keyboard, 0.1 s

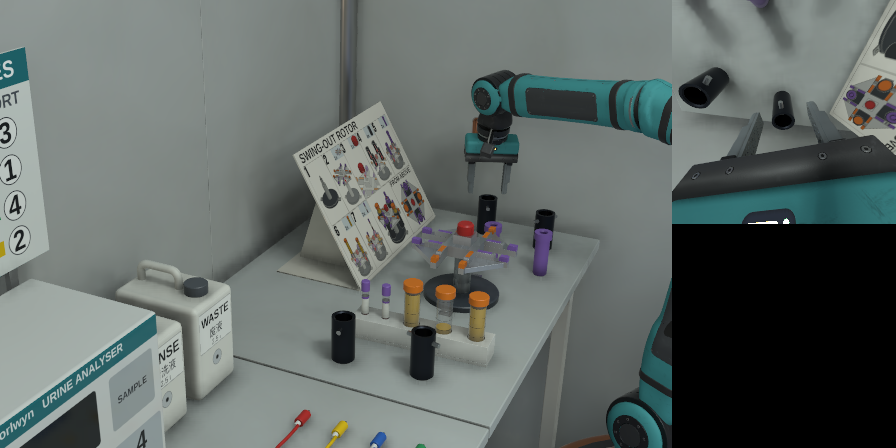R 340 763 1964, 0 99 15, -100 0 4, 62. Camera 1730, 0 40 92, 100 -1 0

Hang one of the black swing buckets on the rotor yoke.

> d2 f1 w6 e1
